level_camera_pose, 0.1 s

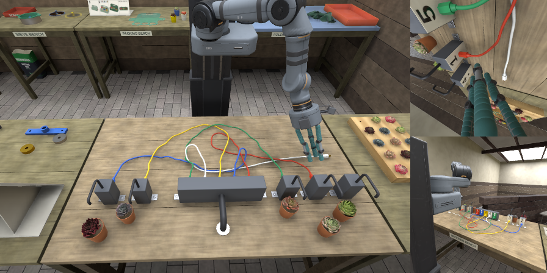R 423 631 498, 36 81 -47, -51 59 62, 28. Base. Camera 719, 0 72 69, 100 0 0
R606658375536581453449559562028 B500500500

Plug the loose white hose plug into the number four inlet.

R607657377543581460439559554028
